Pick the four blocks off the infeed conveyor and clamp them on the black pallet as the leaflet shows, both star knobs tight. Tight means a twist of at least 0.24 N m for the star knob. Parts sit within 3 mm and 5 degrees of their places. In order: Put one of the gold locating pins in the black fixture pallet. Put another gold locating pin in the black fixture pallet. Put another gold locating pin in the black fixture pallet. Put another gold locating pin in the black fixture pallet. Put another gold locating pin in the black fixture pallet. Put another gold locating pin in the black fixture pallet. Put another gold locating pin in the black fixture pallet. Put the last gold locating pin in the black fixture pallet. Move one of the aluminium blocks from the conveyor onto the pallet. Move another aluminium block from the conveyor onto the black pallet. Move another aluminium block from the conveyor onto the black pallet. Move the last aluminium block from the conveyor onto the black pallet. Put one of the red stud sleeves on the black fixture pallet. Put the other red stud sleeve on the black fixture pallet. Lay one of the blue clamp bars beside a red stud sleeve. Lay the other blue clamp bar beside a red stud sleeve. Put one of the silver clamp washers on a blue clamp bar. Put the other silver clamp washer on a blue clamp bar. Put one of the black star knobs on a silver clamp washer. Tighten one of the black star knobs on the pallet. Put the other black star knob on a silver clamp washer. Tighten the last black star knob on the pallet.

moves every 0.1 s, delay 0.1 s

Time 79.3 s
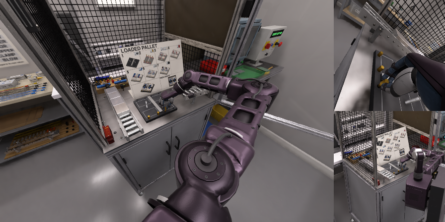C544 R501603365484599499402484490004t512529604i520547606m505546605r491536547l482535543e572554319 E440543

hold
R500499500499500492500
R500499500499500486500
R499500500500500490500
hold
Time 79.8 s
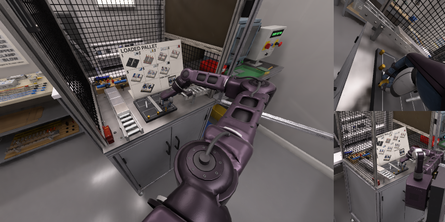C544 R502603365495600498401494490004t512529604i520547606m505546605r491536547l482535543e570553321 E440543

R500500499500500499500
hold
hold
R496498499501500502500
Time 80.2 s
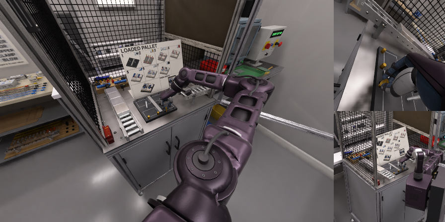C544 R502603365498600498400498490004t512529604i520547606m505546605r491536547l482535543e569553321 E440543

R494498499501500504500
R495499499
hold
R499501499
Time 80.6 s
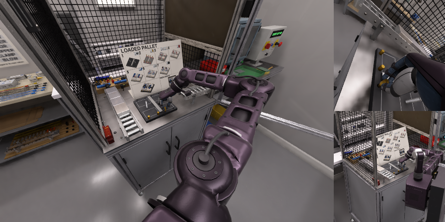C544 R500603365494600499401494490004t512529604i520547606m505546605r491536547l482535543e569553321 E440543

hold
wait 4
R499500499
R499501499
R499502499
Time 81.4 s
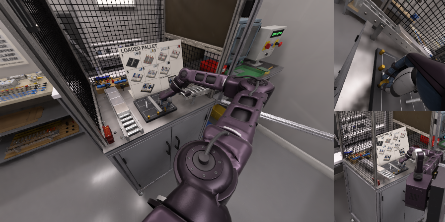C544 R500603365494600499401494490004t512529604i520547606m505546605r491536547l482535543e570553321 E440543

R499502499
R499502499t501510497
R499503499
R499504499
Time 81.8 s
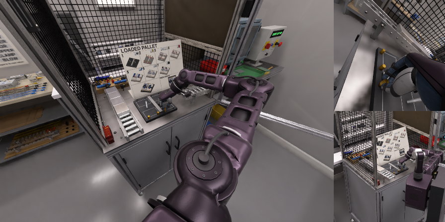C544 R500604365494600499401494490004t512529604i520547606m505546605r491536547l482535543e569553321 E440543

R499503499
R499503499
R500503499501500500500
R500503500
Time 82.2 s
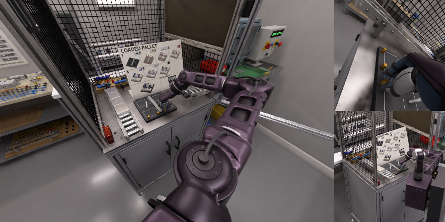C544 R500606365494600499401494490004t512530604i520547605m505546605r491536547l482535543e569553322 E440543

hold
R499500499
hold
hold
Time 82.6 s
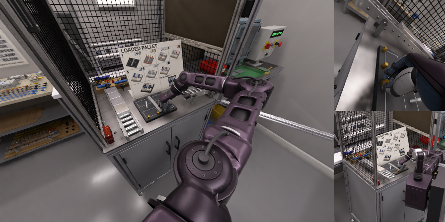C544 R501607365494600499401494490004t512530604i520547605m505546605r491536547l482535543e569553322 E440543

Rt501505499i499497499m500499500
Rt501500500i500499500m500499500
Rt500498500i500502500m500502500
Rt500496500i500504500m500505500
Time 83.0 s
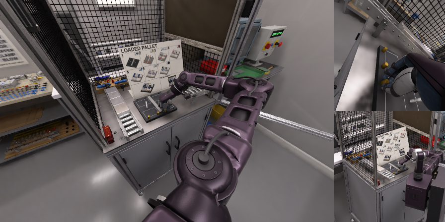C544 R501607365494600499401494490005t511529605i520547606m505546605r491536547l482535543e570553321 E440543

Rt500493500i500509500m500510500r500500501l500500501
Rt501494500i500509500r500498505l500499503
Rt501498500i500509500m500507501r500499503
Ri500508500m500507501r500498505l501499504
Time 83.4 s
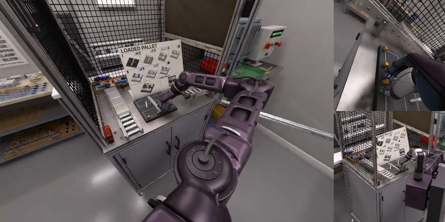C544 R501607365494600499401494490018t512522605i520553605m505552604r491535550l481534545e569553321 E440543

Rr500499504
Rm501507502
R496499500i500506501m501507502l500500501
R496498500m501507502r500500501l500500501
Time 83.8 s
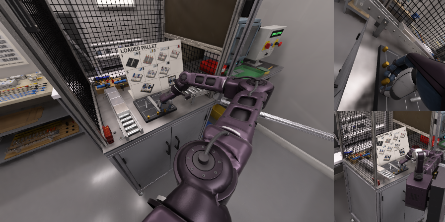C544 R501607365494600499401494490019t512523605i520556604m505553604r491534554l482534548e569553321 E440543

R496491499m501508502
R495480499i500505502
R493471499500502500500i500500501m500500501l500500501
R488465499500506501500i500496500m500496500
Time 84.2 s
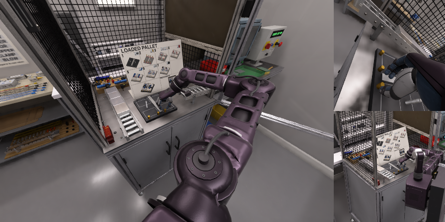C544 R500601365494600500401494491026t512523605i520561606m506561606r491534555l482534549e570553321 E440543

R480469500500510502500i500495499m500495499
R471479502500514503500l501499500
R467487503500516504500
R467489503500515504500
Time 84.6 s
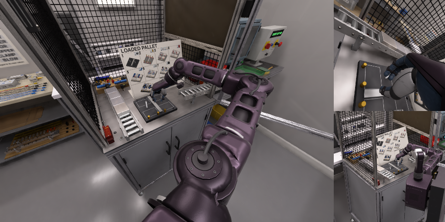C544 R490590366491600501401491508021t512523605i520556605m506556605r491534555l482533550e568552323 E440543

R472490502501513503500
R479493501501510503500
R487496500500506502500
R494498500500503501500
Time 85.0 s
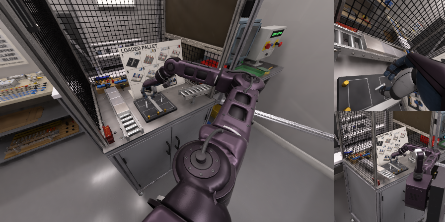C544 R479586367487599503404487525020t512523605i520556605m506556605r491534555l482533550e564552326 E440543

hold
hold
hold
hold
B504500501
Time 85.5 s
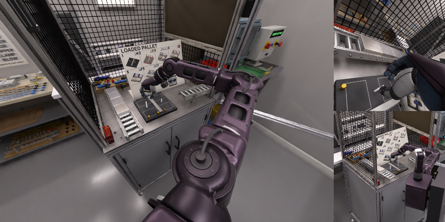C544 R479586367487599503405486526020t512523605i520556605m506556605r491534555l482533550e564552326 E440543

B514499503
B528499505
B541498508
B550498510
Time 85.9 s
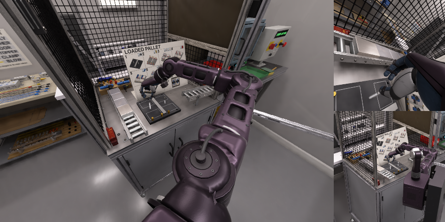C543 R478586368486599504405486526020t512523605i520556605m506556605r491534555l482533550e562552328 E440543

B556497512
B558497512
B555498511
B549498510
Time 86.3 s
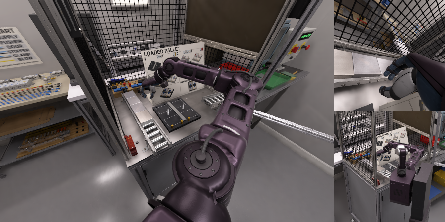C544 R479586367487599503404486526020t512523605i520556605m506556605r491534555l482533550e567552324 E440543

B538498508
R502498497 B525499505
B511500502
hold
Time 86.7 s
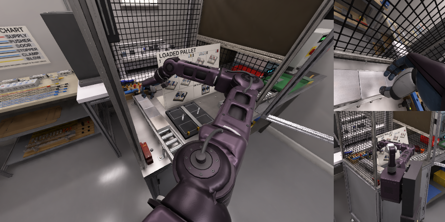C544 R480586367487599503404487526020t512523605i520556605m506556605r491534555l482533550e566552325 E440543

hold
hold
hold
hold
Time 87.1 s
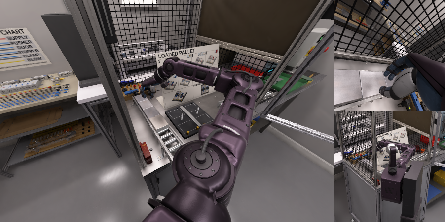C544 R479586367487599504404486526020t512523605i520556605m506556605r491534555l482533550e563552327 E440543

hold
hold
R494499506500504500500
R488500513500509500500
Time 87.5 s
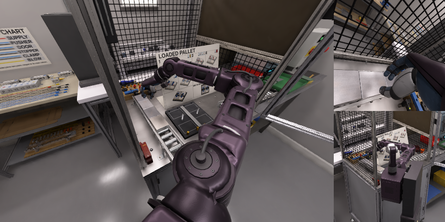C544 R478586368487599504405486528020t512523605i520556605m506556605r491534555l482533550e562552327 E440543

R484500519500513500500
R481500523500516500500
R479500525501518500500
R479499526501518500500
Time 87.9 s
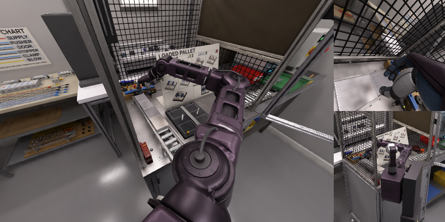C544 R471586378488599506414486549020t512523605i520556605m506556605r491534555l482533550e554554333 E440543

R479499527501518500500
R478500529501518500500
R478500532501518500500
R478500535501517500500
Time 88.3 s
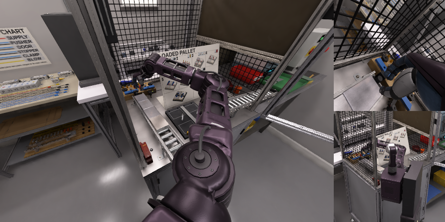C544 R462586392490599509430486570020t512523605i520556605m506556605r491534555l482533550e541558339 E440543

R479501538501517500500
R481503540502518500500
R486506540504518501500
R492509539506517502500
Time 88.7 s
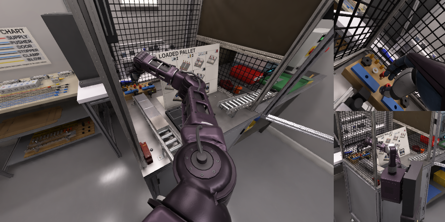C544 R456587407492599512447486584020t512523605i520556605m506556605r491534555l482533550e527561342 E440543

R499512539507516503500
R503513536508514503500e476503499
R504512528507511502500
R504507519505508502500
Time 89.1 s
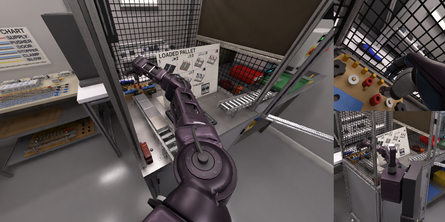C544 R456593424492597522467476591020t512523605i520556605m506556605r491534555l482533550e513562343 E440543

R503503510504504501500
hold
hold
hold
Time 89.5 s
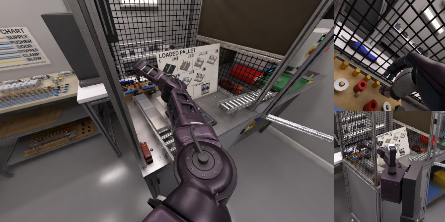C544 R456594428492596527472472592020t512523605i520556605m506556605r491534555l482533550e509563342 E440543

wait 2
R501499498
hold
R501498498
hold
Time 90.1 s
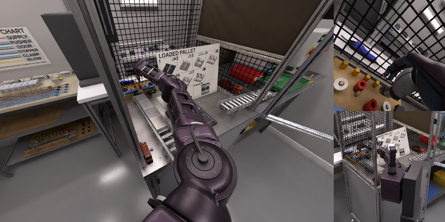C544 R457594428492596527472472592020t512523605i520556605m506556605r491534555l482533550e510563342 E440543

hold
R497505501
R495510503500501500500
R495511502
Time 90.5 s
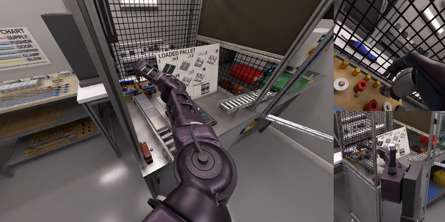C544 R456596429492596527472472592020t512523605i520556605m506556605r491534555l482533550e508563342 E440543

R497510501500500500500
R499509499
R501508498
R501504498
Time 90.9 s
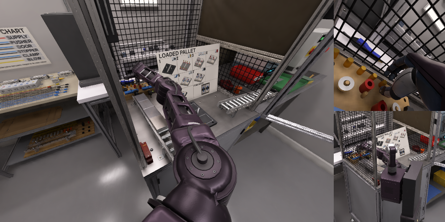C544 R455601430492596526473473592020t512523605i520556605m506556605r491534555l482533550e504565341 E440543

hold
R500499498
hold
Rt500505500i500496500m500495500
hold
Rt500505500i500496500m500495500
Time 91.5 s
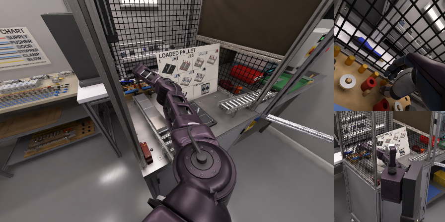C544 R455601430492596526473473592019t512524605i520555605m506555605r491534555l482533550e505566341 E440543

Rt500505500i500496500m500495500
Rt500505500i500496500m500495500
Rt500505500i500496500m500495500
Rt500503499i500499500m499499499
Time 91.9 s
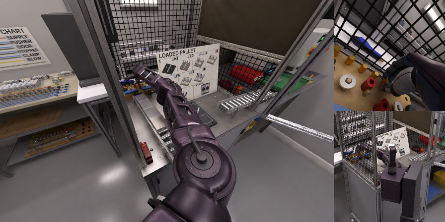C544 R455601430492596526473473592007t513529605i520550605m506548606r491534555l482533550e505566341 E440543

Rt501507497i499498499m499497498r500500499l500500499
Rt501510496i499497498m499496497r500500497l500500498
Ri499496498m500496498
Ri499495498l501500498
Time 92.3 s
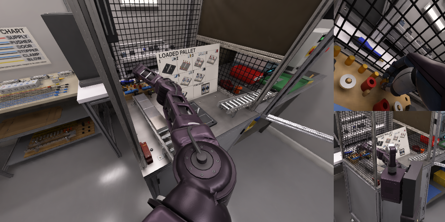C544 R455601429492596526473473592005t513531604i520550605m505547605r492534554l482533549e505566341 E440543

Rr500500498l501501498
Rr500500498
R500497499r500500498l500500498
R500486497
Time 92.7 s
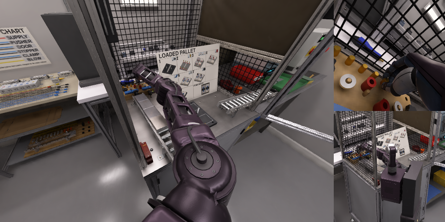C544 R455601429492596526473473592005t513531604i520550605m505547605r492534551l483533546e505566341 E440543

R499475493499499500500r500500498l500500498
R499472480497494499500
R499475465494489497500
R502480456493485497500t500508498m500497499r500501498l500501499
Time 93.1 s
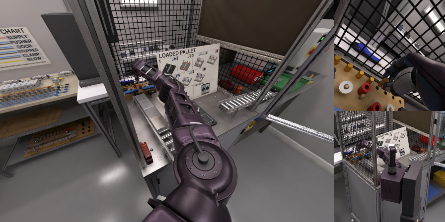C544 R454593426492597524469475592004t513531604i520550605m505547605r492534549l482533544e509563342 E440543

R505484452493483497500
R511490452494482497500
R517494452496481498500
R522496454498480499500
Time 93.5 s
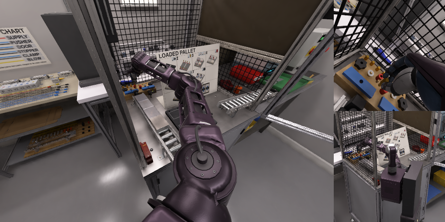C544 R456587406492599514447484583005t513531604i520550605m505547605r492534548l482534543e526561342 E440543

R525497456499480500500
R526498457499481500500
R525499459498481500500
R525500462498480500500
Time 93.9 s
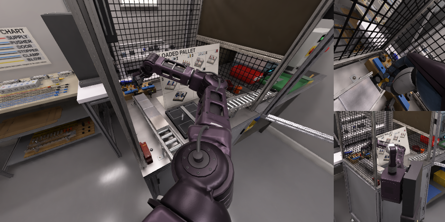C544 R465586387490599511425485565004t513531604i520550605m505547605r492535547l482534543e546557337 E440543

R525500464499481500500
R525500465499481500500e532492481
R524500467499482500500e527494481
R519500474499485500500
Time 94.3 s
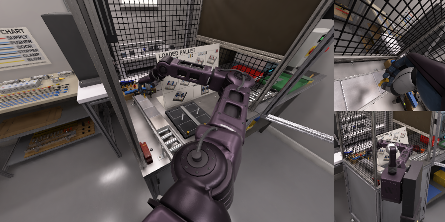C544 R476586371487599507410486542005t513531604i520550605m505547605r492535547l482534543e561552328 E440543

R513500482499490500500
R505499490499495500500
hold
R499500499
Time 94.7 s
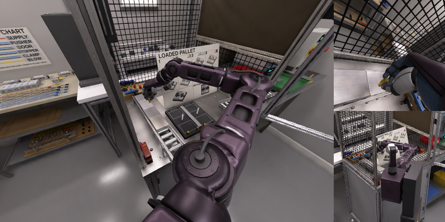C544 R482585363486599504405486527004t513531604i520550605m505547605r492535547l482534543e567550323 E440543

hold
hold
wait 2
R498501500
hold
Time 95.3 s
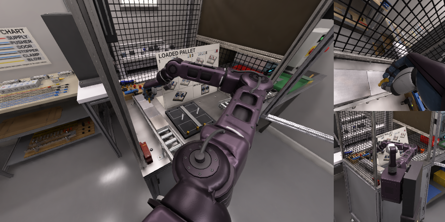C544 R482586363486599504405486527004t513531604i520550605m505547605r492535547l482534543e567550323 E440543

R499500499
hold
hold
B497499498
B487496490
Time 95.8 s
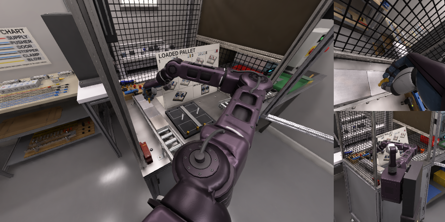C544 R482586363486599504405486527004t513531604i520550605m505547605r492535547l482534543e567550323 E440543

B473492480
B460488470
B450485463
B446484460
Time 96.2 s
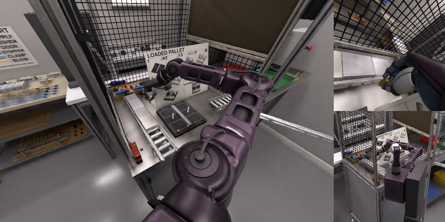C544 R483586363487599504405486527004t513531604i520550605m505547605r492535547l482534543e569550322 E440543

Rt499508497r500501500l500501499 B445485459
B448486461
B455487467
B467490475
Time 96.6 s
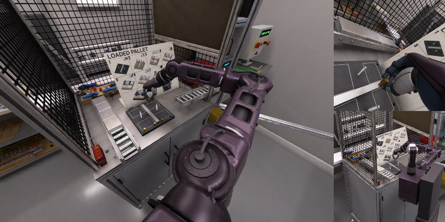C544 R481586363486599504405486527004t512531604i520550605m505547605r492535547l482535543e567550323 E440543

B480494484
hold
hold
hold
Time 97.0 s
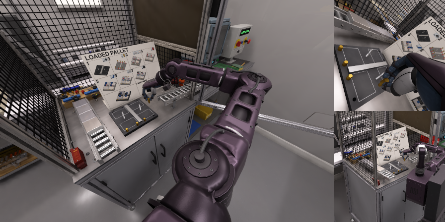C544 R481586363486599504405486527004t511532604i520550605m505547605r492535547l482535542e565550324 E440543

hold
hold
hold
hold
